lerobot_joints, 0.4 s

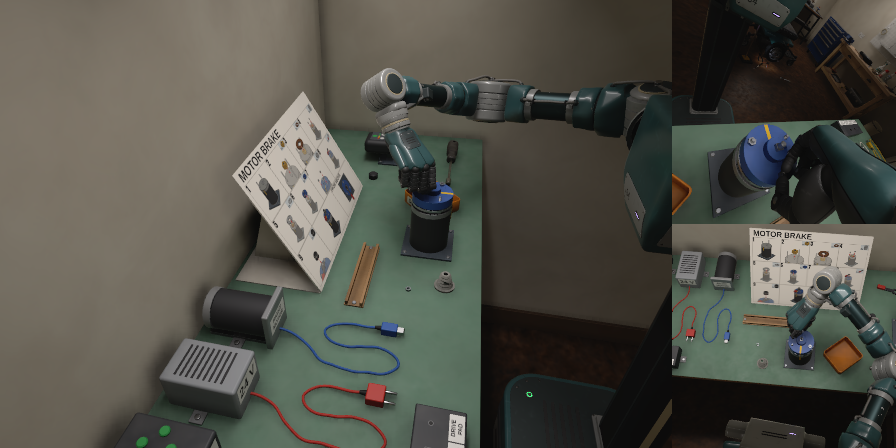R joints 78 29 -64 81 114 -104 -78, 499 -39 140, 0 0 -100, -73 69 0, 0, tips 18 36 107, 19 57 109, 7 43 74, -10 40 66, -21 39 60. Torso joints 615. Base. Camera 422 813 682, 23 -77 -59, -96 -26 -4
{"j1.pos": 78.3, "j2.pos": 28.5, "j3.pos": -64.0, "j4.pos": 81.3, "j5.pos": 114.0, "j6.pos": -103.6, "j7.pos": -77.7, "grip.pos": 0, "thumb_x.pos": 17.9, "thumb_y.pos": 36.1, "thumb_z.pos": 107.0, "index_x.pos": 18.7, "index_y.pos": 57.1, "index_z.pos": 108.7, "middle_x.pos": 6.7, "middle_y.pos": 43.3, "middle_z.pos": 74.2, "ring_x.pos": -9.7, "ring_y.pos": 40.4, "ring_z.pos": 66.2, "little_x.pos": -20.9, "little_y.pos": 39.0, "little_z.pos": 59.7, "t1.pos": 615.5, "forward.pos": 0.0, "left.pos": 0.0, "turn_left.pos": 0.0}

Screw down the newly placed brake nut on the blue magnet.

{"j1.pos": 79.4, "j2.pos": 37.1, "j3.pos": -67.2, "j4.pos": 91.0, "j5.pos": 112.7, "j6.pos": -87.0, "j7.pos": -57.4, "grip.pos": 0, "thumb_x.pos": 18.7, "thumb_y.pos": 46.7, "thumb_z.pos": 100.3, "index_x.pos": 20.5, "index_y.pos": 46.4, "index_z.pos": 102.0, "middle_x.pos": 6.7, "middle_y.pos": 43.3, "middle_z.pos": 71.2, "ring_x.pos": -9.7, "ring_y.pos": 40.4, "ring_z.pos": 63.2, "little_x.pos": -19.9, "little_y.pos": 39.0, "little_z.pos": 56.4, "t1.pos": 614.7, "forward.pos": 0.0, "left.pos": 0.0, "turn_left.pos": 0.0}
